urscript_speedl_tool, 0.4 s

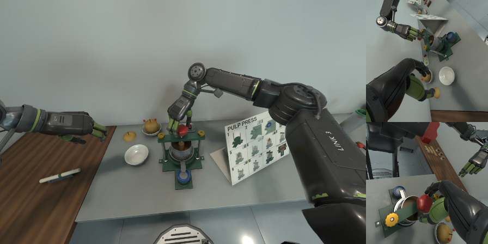R -6 370 356, 0 100 0, -71 0 -71, 60, tips 15 9 124, 23 85 125, 6 84 125, -10 40 66, -22 39 59. L -313 331 268, -12 94 32, -94 0 -33, 42, tips 16 -18 124, 24 -75 125, 7 -75 125, -10 -40 66, -22 -39 60. Base. Camera 623, 0 68 73, 100 0 0

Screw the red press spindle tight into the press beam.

speedl(in_tool([-0.001, 0.001, 0.000, -0.01, -0.01, -1.53]), a=5) # right
rq_move(122) # right
set_thumb([0.000, 0.012, 0.000]) # right
set_index([0.000, -0.012, 0.000]) # right
set_middle([0.000, -0.015, 0.000]) # right
set_ring([0.000, 0.000, 0.000]) # right
set_little([0.000, 0.000, 0.000]) # right
speedl(in_tool([-0.001, 0.002, 0.001, 0.00, 0.00, 0.00]), a=5) # left
rq_move(143) # left
set_thumb([0.000, 0.000, 0.000]) # left
set_index([0.000, 0.000, 0.000]) # left
set_middle([0.000, 0.000, 0.000]) # left
set_ring([0.000, 0.000, 0.000]) # left
set_little([0.000, 0.000, 0.000]) # left
set_base([0.000, 0.000, 0.000])
